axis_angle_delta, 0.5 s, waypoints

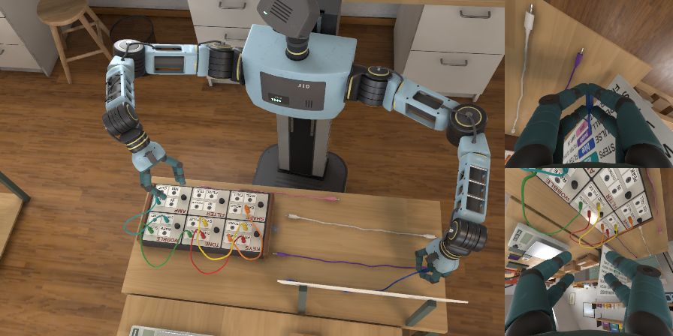R 519 -242 286, 35 53 -77, -83 56 1, 46, tips 19 -31 131, 19 31 131, -19 31 131, -19 -31 131. L 520 467 106, 12 -17 -98, 83 56 1, 0, tips 19 4 131, 19 -7 131, -19 -8 130, -19 10 130. Base. Camera 978 199 1383, -45 -19 -87, -26 96 -8

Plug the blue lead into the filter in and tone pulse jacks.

right position: 4.2 21.2 -2.9; rotation: 0.12 -0.08 0.99 14.9; gripper: 4.7; thumb: 0.0 0.0 0.0; index: 0.0 0.0 0.0; middle: 0.0 0.0 0.0; ring: 0.0 0.0 0.0
left position: 1.3 -14.8 15.4; rotation: -0.82 -0.57 0.09 14.6; thumb: 0.0 -0.9 -0.4; index: 0.0 1.4 -0.7; middle: 0.0 1.1 -0.5; ring: 0.0 -1.0 -0.4
base: 0.0 0.0 0.0
